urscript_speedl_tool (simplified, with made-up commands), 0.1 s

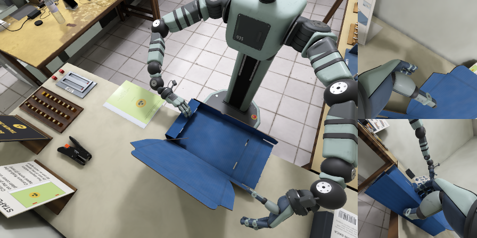R -15 762 456, 42 80 -42, 56 -60 -58, 50, tips 13 8 105, 18 69 105, 3 72 105, -10 72 102. L 160 594 27, -90 26 35, 16 -54 83, 81, tips 13 11 103, 18 -87 105, 3 -89 105, -10 -90 102. Base. Camera 1606, -6 87 48, 100 6 0

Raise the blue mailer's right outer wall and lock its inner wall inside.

right: speedl(in_tool([0.001, -0.003, -0.002, 0.00, 0.00, 0.00]), a=5)
right: rq_move(101)
right: set_thumb([0.000, 0.000, 0.000])
right: set_index([0.000, 0.000, 0.000])
right: set_middle([0.000, 0.000, 0.000])
right: set_ring([0.000, 0.000, 0.000])
left: speedl(in_tool([0.016, 0.049, 0.127, 0.00, 0.00, 0.00]), a=5)
left: rq_move(0)
left: set_thumb([0.000, 0.000, 0.000])
left: set_index([0.000, 0.000, 0.000])
left: set_middle([0.000, 0.000, 0.000])
left: set_ring([0.000, 0.000, 0.000])
set_base([0.000, 0.000, 0.00])
